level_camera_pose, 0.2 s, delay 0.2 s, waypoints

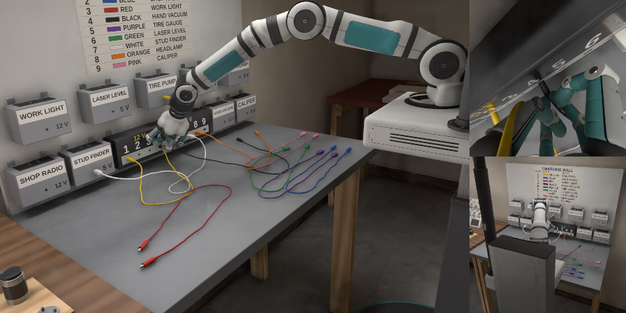R -264 450 1298, -42 84 34, 66 54 -53, 16, tips 0 28 99, 25 -9 109, 9 5 143, -9 5 143, -25 -9 109. Base. Camera 526, -2 36 93, 100 5 0
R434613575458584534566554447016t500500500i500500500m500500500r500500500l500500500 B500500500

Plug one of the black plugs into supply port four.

R433611576458584534565555448001m489493492r511493492
